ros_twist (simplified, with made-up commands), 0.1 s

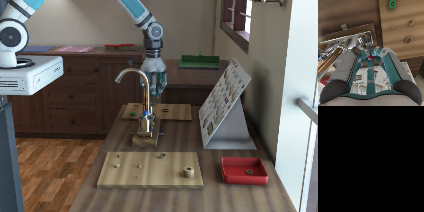R 530 234 948, 0 0 -100, 91 42 0, 11, tips 0 -12 146, 11 -5 146, 8 11 146, -10 12 146, -13 -3 146. Base. Camera 677 -1242 1352, -8 95 -30, 100 8 0

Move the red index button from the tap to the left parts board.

twist: {linear: {x: 0.095, y: 0.119, z: -0.081}, angular: {x: -0.01, y: 0.01, z: -0.72}}
gripper: {position: 0.010}
thumb: {thumb_x: 0.000, thumb_y: 0.000, thumb_z: 0.000}
index: {index_x: 0.011, index_y: 0.011, index_z: 0.001}
middle: {middle_x: -0.013, middle_y: 0.013, middle_z: 0.004}
ring: {ring_x: 0.008, ring_y: 0.011, ring_z: -0.006}
little: {little_x: 0.000, little_y: 0.000, little_z: 0.000}
cmd_vel: {linear: {x: 0.000, y: 0.000}, angular: {z: 0.00}}
